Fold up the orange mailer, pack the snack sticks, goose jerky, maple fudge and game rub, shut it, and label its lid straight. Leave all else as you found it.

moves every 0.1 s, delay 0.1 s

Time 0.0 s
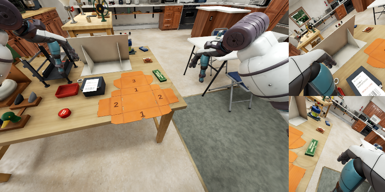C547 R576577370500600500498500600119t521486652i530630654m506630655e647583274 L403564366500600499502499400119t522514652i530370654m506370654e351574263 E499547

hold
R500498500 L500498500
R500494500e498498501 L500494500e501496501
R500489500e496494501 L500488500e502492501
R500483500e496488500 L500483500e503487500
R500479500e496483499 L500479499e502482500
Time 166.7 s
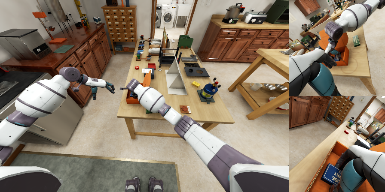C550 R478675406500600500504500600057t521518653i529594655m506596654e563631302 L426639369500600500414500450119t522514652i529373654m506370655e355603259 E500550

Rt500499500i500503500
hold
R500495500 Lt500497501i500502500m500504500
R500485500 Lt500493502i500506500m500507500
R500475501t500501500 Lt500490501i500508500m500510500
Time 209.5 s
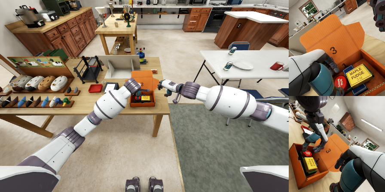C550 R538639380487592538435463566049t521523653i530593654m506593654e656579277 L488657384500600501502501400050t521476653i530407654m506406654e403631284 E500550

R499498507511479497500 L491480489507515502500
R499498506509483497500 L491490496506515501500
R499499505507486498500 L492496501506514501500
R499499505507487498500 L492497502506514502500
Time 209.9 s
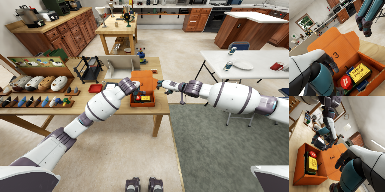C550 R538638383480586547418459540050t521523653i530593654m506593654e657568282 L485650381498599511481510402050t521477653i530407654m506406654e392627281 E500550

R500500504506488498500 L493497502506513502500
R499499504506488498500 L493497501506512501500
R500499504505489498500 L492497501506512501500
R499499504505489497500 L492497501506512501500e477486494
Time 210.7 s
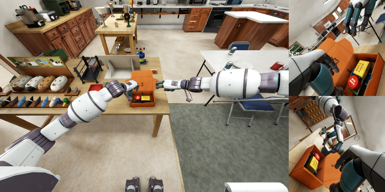C550 R537637387465577554408461496050t521523653i530593654m506593654e648538301 L479646383501595532442526423050t521477653i530407654m506406654e371614275 E500550

R499501516512474494500e478492524 L482494503513528503500
R499504523512476494500e477503525 L482494504512528503500
R499505526509482495500e480510521 L484495504511524502500
R499504523505490497500e486512514 L487495505509519501500
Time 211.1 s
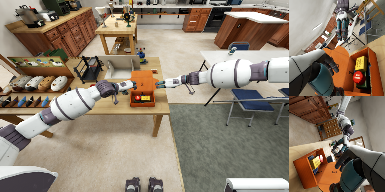C550 R536636395452570553413472458050t521523653i530593654m506593654e640538310 L473643385511588546417534456050t521477653i530406654m506406654e358595275 E500550

R499503518e491512508 L490497503507516501500
R500502515500499500500e492509507 L491496502506515502500
R500501511 L491496502506514502500
L491498502505513502500e496490502
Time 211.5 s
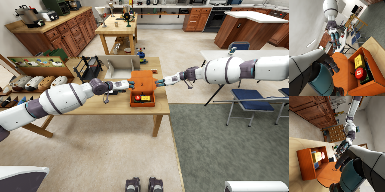C550 R535637402450570551416474452050t521523653i530593654m506593654e636542313 L469642386520583552409535479050t521477653i530406654m506406654e353581279 E500550

L492498503505512501500e500509495
L492498502505513501500e504522490
R500499500 L491496503507516502500e508529489
R500499500501500500500 L487494505510521503500e511530492
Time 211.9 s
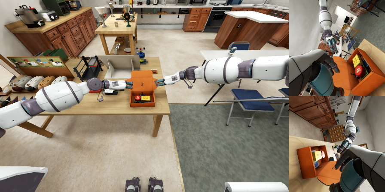C550 R536637402450570551416474453050t521523653i530593654m506593654e636541313 L465640387528579554406535498050t521477653i530406654m506406654e354587275 E500550

L485496509512525503500e514525502
L483497519513526503500
L486499527511522503500
L492502532507514502500
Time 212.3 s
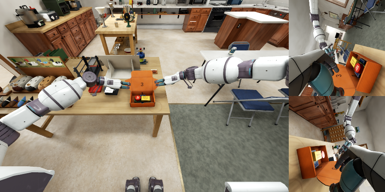C550 R536637403450569552416475452050t521523653i530593654m506593654e636542313 L460638392544571555411529535050t521477653i530406654m506406654e361596279 E500550

L497503527503506502500
L500502516
hold
hold
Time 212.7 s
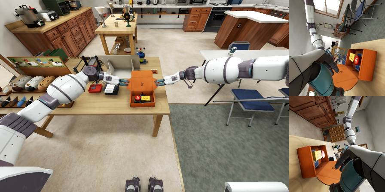C550 R535638402450569552416475452050t521523653i530593654m506593654e636542313 L458639401548569554414526544050t521477653i530406654m506406654e366597285 E500550

hold
R498504510501498501500 L502504509501502499500
R496508520502496501500 L506508519502505499500
R493511526503495501500 L510511524503506498500e524507523
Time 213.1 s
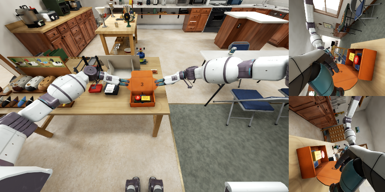C550 R535638405448568552417475451050t521523653i530593654m506593654e633544316 L459639403549568554415526545050t521477653i530406654m506406654e369599289 E500550

R490508525503496502500 L513508522503504499500
R483504514502501501500 L518504512501497500500
R477500501500509500500 L523499500499489501500
R479495492497518496500 L519495491497481505500
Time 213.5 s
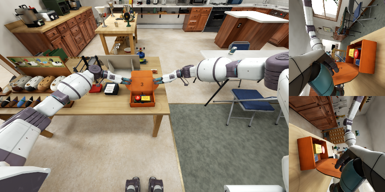C550 R529641412446566552418475448050t521523653i530593654m506593654e627548319 L465643409551567555416526547050t521477653i530406654m506406654e374601292 E500550

R486494488495524493500 L512493488495476507500e473477488
R491493488492525492500 L508493489492476507500e473462498
R493495490488523492500 L507494491489478506500t500497500i500501500
R493495493484521494500 L508494494485479504500t501493499i500503500m500501500
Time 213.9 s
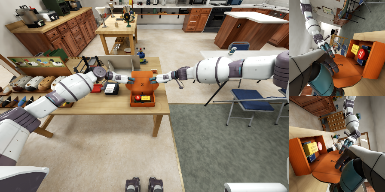C550 R525639410470575559405479478050t521522653i530593654m506593654e630539318 L469641407526575560403520517052t521479653i530406654m506406654e365589292 E500550

R491494495481521497500t500501500 L509493495482479501500t501489499i499505500m500503500
R490494495479521501500 L510493495479479497500
R489492495479521505500 L510492495479479493500t500494500
R488491496480518511500t501502500 L512491495481483488500i500501500m500502500
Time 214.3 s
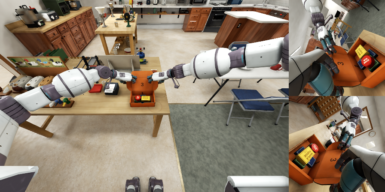C550 R523638406487589544403480511051t521521653i530593654m506592654e622525322 L472639404511589544403520484041t522472653i529411654m506409654e365581297 E500550

R487491496483514518500 L514491496483487481500t500507501i501496501m500497501
R487493496488507522500t501503500m500502501 L515493496488493477500t500507500
R488495496493501522500m500501500 L515496496494499477500t501506500i500496500m500497500
R490495498498498517500t502504499e513532493 L512497497499502483500t502502500
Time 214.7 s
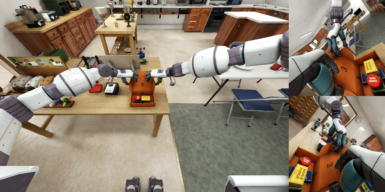C550 R517635404471592526413463532052t521521653i530593654m506594655e626533321 L478636402528592528414537464052t520480653i530408655m506407655e366587294 E500550

Rt502505499
R498498500501499503500 Lt503497500
Lt502495500
R500502499 Lt502494499
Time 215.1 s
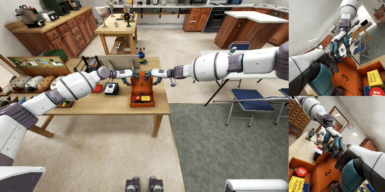C550 R514634403460588525417454531050t521523653i530593654m506594654e628537320 L480635401539588527418546466055t521482653i530407654m506407654e367591293 E500550

R502501500501500498500t501503500 L499500500501500502500t501498500i500502500m500502500
R509500500506497489500 L491498498504500511500i500505500m500505500e490478504
R517497500511494481500 L481494496508501518500i500508500m500508500e484465504
R524488503514493483500t501501501 L474485498513504518500i500504500m500505500e483467499
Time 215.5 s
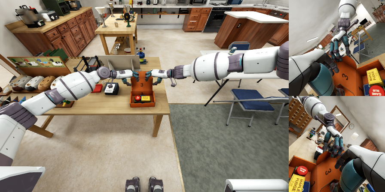C550 R517634403467590529412460526048t522525653i530593654m506594654e627530320 L478635400530590530414540467050t521481653i530410654m506410654e364583293 E500550

R527483505511495490500t500500501 L475478499513506513500t500499500i500505500m500505500
R528487505502507500500 L484472500505496504500t500496500i500501500m499500500e488487492
R525492504493519507500t499498500 L493468499495484497500t500492499i500503499m500501499e492498491
R523499502487525510500 L500470497489476492500t500487498i500506499m500503499e498512491
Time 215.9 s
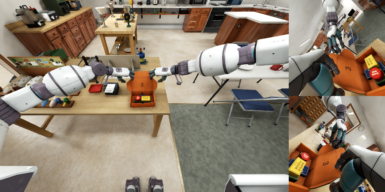C550 R528629406477590538409466524048t522525654i530593654m506594654e634528315 L469626401518589541410532470043t522478653i530415654m506415654e359578291 E500550

R520498503487525511500 L500471498489474492500t500497500i500501500m500502500e501515493
R515498503492523511500 L500474499491476492500t500498501m500501501
R513500503496522510500e529558470 L501478500492478493500t500498501
R511503503500518508500 L504483501493481494500t500496500
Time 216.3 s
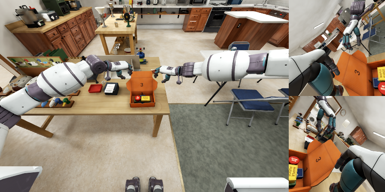C550 R534628407475591532429460558050t521523654i530593654m506594654e645542305 L469615400515593533429534438035t521472653i530417654m506416654e360582289 E500550

R506502505505512506500 L507487503495485496500t500496499i500503500m500502500
R501506503508508504500e509558478 L506492504497488497500t500499500i500499501m500501500
R498506504510507503500e505555480 L506494505498489498500t500497500i501500500
R497504504511507503500e501550482 L505492505498490498500t500500501i500499500m500499500
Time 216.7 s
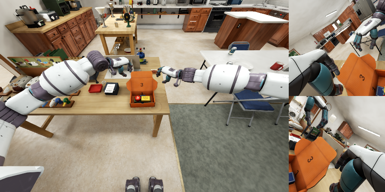C550 R536629408474587541443452566050t521523654i530593654m506594654e648563297 L471610401514594530445532423030t522468653i530417655m506418654e363586291 E500550

R497505504512506503500e498548483 L507493505498489498500
R496506504513506503500e495552482 L511494508498487498500
R495509504515507503500e491556481 L517496512498484499500
R495509505516508503500e487557481 L520497515498483500500
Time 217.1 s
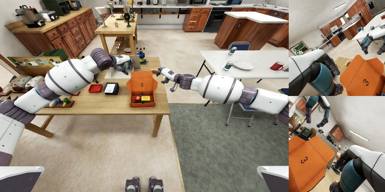C550 R535630411475579556451440563050t521523654i530593654m506594654e647582290 L474608404513595529460531414030t522468654i530417654m506417654e370589297 E500550

R496506504513506503500e488543485 L525496520499480500500
Re492524491 L532499526500476500500
L536499528500475500500
L533499525500477501500
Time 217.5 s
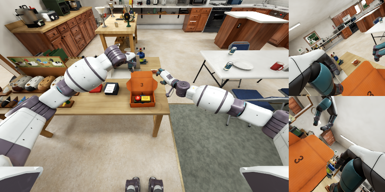C550 R534632413476569568457430557050t521523654i530593654m506594654e644592286 L484607412505595529488530405030t522468654i530417654m506417654e390595310 E500550

L522500517500484502500
L511501507
hold
L498500499501500500500
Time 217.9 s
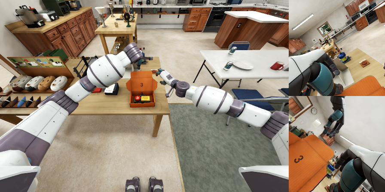C550 R534632413476569568458430557050t521523654i530593654m506594654e643593286 L491607418498596529505529404030t522467654i530417654m506417654e400596316 E500550

R499500500 L499500500
hold
hold
hold
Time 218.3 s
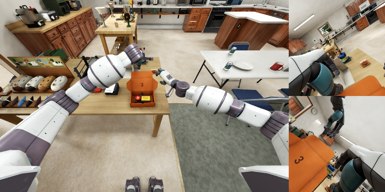C550 R534632413476569568457430557050t521523654i530593654m506594654e644593286 L491607418499595530505530405030t522467654i530417654m506417654e401596316 E500550

R500500500 L500500500
R500500500 L500500500
hold
L500501501
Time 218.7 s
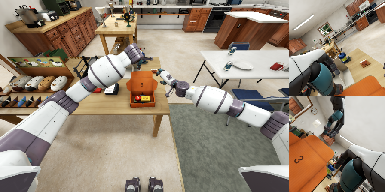C550 R534632413476569568457430557050t521523654i530593654m506594654e644593286 L491607419499595530505530405030t522467654i530417654m506417654e401596316 E500550

hold
hold
L502511496t500496499i500501500m500502500
L504523493501501500500t500494499i500504500m500505500e497509493
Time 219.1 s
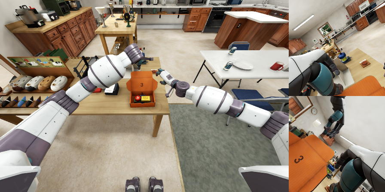C550 R534632413476569568457430557050t521523654i530593654m506594654e644593286 L491607419499595530505530405030t522467654i530417654m506417654e401597316 E500550

L504532492499501500500m500505500
L502529494497501500500i500504500m500504500
L501523495496500500500i500501500m500501500
L501518496496500500500t500501500m500501500
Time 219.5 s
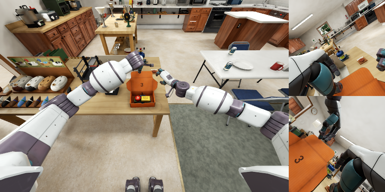C550 R534632413476569568457430557050t521523654i530593654m506594654e644593286 L493618416499596528504528404020t522462653i530422654m506422655e400601313 E500550

L500509498t500501500i500501500
L500503500t500496499i500504499m500502499
Lt500491498i500506499m500503499
Lt499501500i500500501m500500501
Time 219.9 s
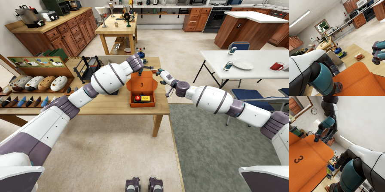C550 R534632413476569568457430557050t521523654i530593654m506594654e644593286 L493622415499597525504525403017t522460652i530424654m506423654e401602313 E500550

Lt500502501i500499501m500500501
Li500498500m500499500
Lt500501501i500499500
L500499499m500499500
hold
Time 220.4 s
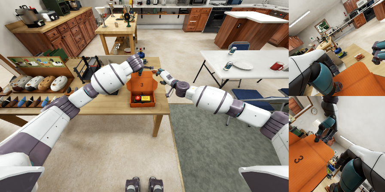C550 R534632413476569568457430557050t521523654i530593654m506594654e644593286 L493622415499597525504525403018t521461653i530423655m506423654e401602312 E500550

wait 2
Lt500498500i500503500m500502500
Lt500495500i500506500m500505500
Lt500495500i500506500m500505500
Lt500495500i500507500m500505500
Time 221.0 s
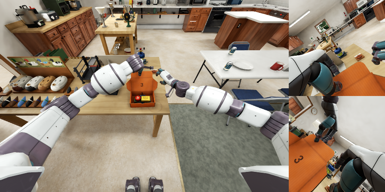C550 R534632413476569568457430557050t521523654i530593654m506594654e644593286 L493622415499597525504525403014t522459653i530425655m506425655e401602312 E500550

Lt500495500i500507500m500505500
Lt500495500i500507500m500506500
Lt499500500i500502499m500506500
Lt500496499i500505498m500501499
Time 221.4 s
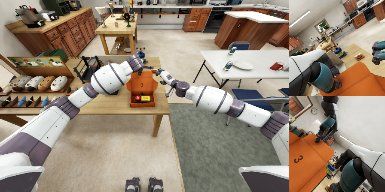C550 R534632413476569568457430557050t521523654i530593654m506594654e644593286 L493622415499597525504525403003t522455654i530432656m506432655e401602313 E500550

Lt501490497i500508497m500501498
Lt501485495i500510497m500502498
Lt501485495i499511496m500504498
Lt501485495i499512496
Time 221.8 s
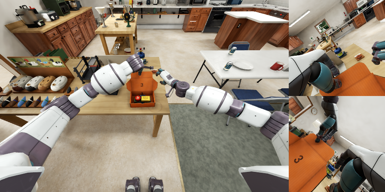C550 R534632413476569568457430557050t521523654i530593654m506594654e644593286 L493622415499597525504525403000t522453653i530433655m506432654e401602312 E500550

hold
Li500511496
hold
hold
L500500493507500500500
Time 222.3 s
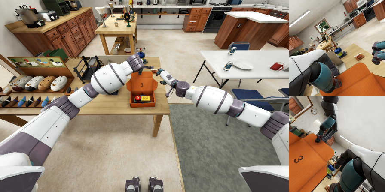C550 R534632413476569568457430557050t521523654i530593654m506594654e644593286 L493622415499597525504525403000t521453653i530434655m505433654e401602313 E500550

L500501486515500501500
L500503480520500501500e482518477
L500505479522500501500e483519475
L500508480523501501500
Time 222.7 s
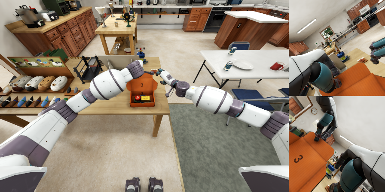C550 R534632413476569568457430557050t521523654i530593654m506594654e644593286 L493621410498590543504543410000t522453653i530433655m505432654e395608305 E500550

L500510482523501501500
L500512485523500501500
L500514487523500501500e496523474
L501516488523500501500t501488496i499514495m501506498e497521476
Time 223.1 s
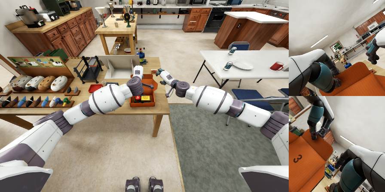C550 R534632413476569568457430557050t521523654i530593654m506594654e644593286 L493622404497572569504569428000t522451653i530432656m505431655e392617295 E500550

L500518490523500501500e500520477
L500521491523500501500e503520478
L500523492523500502500e506519482
L501528495522500502500e509517486
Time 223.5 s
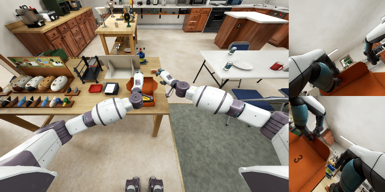C550 R534632413476569568457430557050t521523654i530593654m506594654e644593287 L493626401496548588503588452000t522450652i530432656m506431655e393624287 E500550

L501530498520500501500
L501526503515501501500
L500522505509501501500
L500516507
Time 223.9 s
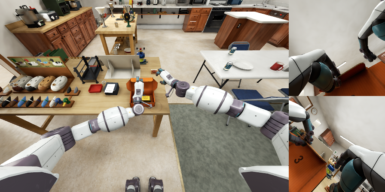C550 R534632413476569568457430557050t521523654i530593654m506594654e644593286 L493635400496524597501597476000t522452653i530433656m506432655e397628284 E500550

L500513506502500500500
L501510503
hold
hold
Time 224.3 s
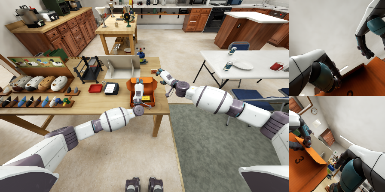C550 R534632413476569568457430557050t521523654i530593654m506594654e644593286 L493637403496520598501598480000t522453653i530432656m506432655e399629285 E500550

hold
Lt501493498i499507498m500503499
L501504500t500499500i500501500m500501500
L501502499t500501500i500500499m500499500
L501499498i500500499
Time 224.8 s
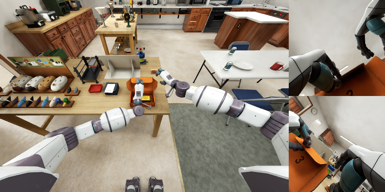C550 R534632413476569568457430557050t521523654i530593654m506594654e644593286 L493638402496520598501598480003t522453654i530430657m506430656e399629285 E500550

L501496491t500501499m500500499
L501494483t500502500i500500499m500500499
L499493476498501500500t500505500i500497499m500496499e487498490
L495492474497502500500t500508500i500491499m500492499e480495488
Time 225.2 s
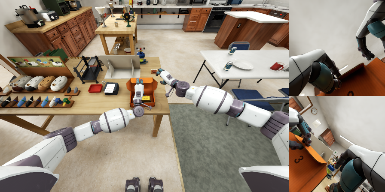C550 R534632413476569568457430557050t521523654i530593654m506594654e644593286 L493635398496521598501598479006t522455653i530428656m506428655e396629282 E500550

L481493475491505500500t500510500i499488498m500488499e462485484
L465496478485509500500t500511500i499486498m500486499e443474476
L449496481479514500500t500511500i499486498m501485498e429465462
L440497483475517500500t500511500i499486498m500489499e426459451
